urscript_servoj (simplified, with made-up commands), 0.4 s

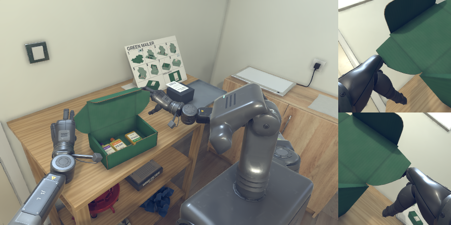R joints 84 54 -82 103 -27 -28 101, 676 -172 968, 81 26 -52, 46 26 85, 96, tips 15 -12 123, 23 105 124, 6 106 125, -10 40 66, -21 39 60. L joints 81 54 -77 102 -25 -25 97, 679 173 969, 81 -28 -52, -46 27 -85, 96, tips 15 12 123, 24 -106 124, 6 -107 125, -10 -41 66, -22 -39 59. Torso joints 182. Base. Camera -41 363 1531, 59 -58 -56, -65 -75 9
right: servoj([1.4664, 0.9474, -1.4330, 1.8011, -0.4654, -0.4902, 1.7611])
right: rq_move(0)
right: set_thumb([0.015, -0.012, 0.123])
right: set_index([0.023, 0.105, 0.124])
right: set_middle([0.006, 0.106, 0.125])
right: set_ring([-0.010, 0.040, 0.066])
right: set_little([-0.021, 0.039, 0.060])
left: servoj([1.4119, 0.9416, -1.3508, 1.7805, -0.4278, -0.4340, 1.6912])
left: rq_move(0)
left: set_thumb([0.015, 0.012, 0.123])
left: set_index([0.024, -0.106, 0.124])
left: set_middle([0.006, -0.107, 0.125])
left: set_ring([-0.010, -0.041, 0.066])
left: set_little([-0.022, -0.039, 0.059])
set_torso([0.182])
set_base([0.000, 0.000, 0.0000])

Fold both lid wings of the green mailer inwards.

right: servoj([1.5443, 0.9074, -1.5422, 1.9215, -0.3547, -0.7487, 1.6041])
right: set_index([0.024, 0.105, 0.124])
right: set_little([-0.021, 0.039, 0.059])
left: servoj([1.4631, 0.9021, -1.4352, 1.9021, -0.3348, -0.7017, 1.5360])
left: set_index([0.024, -0.108, 0.124])
left: set_ring([-0.010, -0.041, 0.065])
left: set_little([-0.021, -0.039, 0.059])
set_base([0.000, 0.000, 0.0001])
